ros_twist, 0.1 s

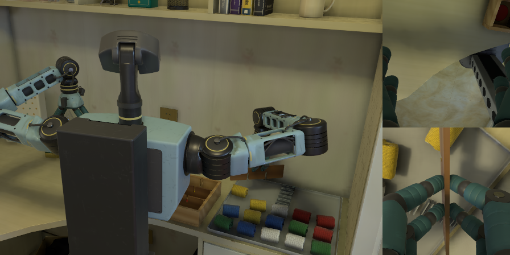R 503 -321 135, 13 4 -99, 91 39 13, 0, tips 19 -7 130, 19 7 131, -19 7 131, -19 -7 131. L 311 341 290, 0 0 -100, 0 -100 0, 112, tips 19 66 131, 19 -66 131, -19 -66 131, -19 66 131. Base. Camera -824 -389 808, 90 23 -37, 26 -97 3

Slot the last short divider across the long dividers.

right_twist: {linear: {x: -0.088, y: 0.157, z: 0.001}, angular: {x: -0.02, y: 0.00, z: 0.70}}
right_gripper: {position: 0.000}
right_thumb: {thumb_x: 0.000, thumb_y: -0.017, thumb_z: 0.012}
right_index: {index_x: 0.000, index_y: 0.000, index_z: 0.000}
right_middle: {middle_x: 0.000, middle_y: 0.000, middle_z: -0.017}
right_ring: {ring_x: 0.000, ring_y: -0.013, ring_z: 0.013}
left_twist: {linear: {x: 0.000, y: 0.000, z: 0.000}, angular: {x: 0.00, y: 0.00, z: 0.00}}
left_gripper: {position: 0.112}
left_thumb: {thumb_x: 0.000, thumb_y: 0.000, thumb_z: 0.000}
left_index: {index_x: 0.000, index_y: 0.000, index_z: 0.000}
left_middle: {middle_x: 0.000, middle_y: 0.000, middle_z: 0.000}
left_ring: {ring_x: 0.000, ring_y: 0.000, ring_z: 0.000}
cmd_vel: {linear: {x: 0.000, y: 0.000}, angular: {z: 0.00}}
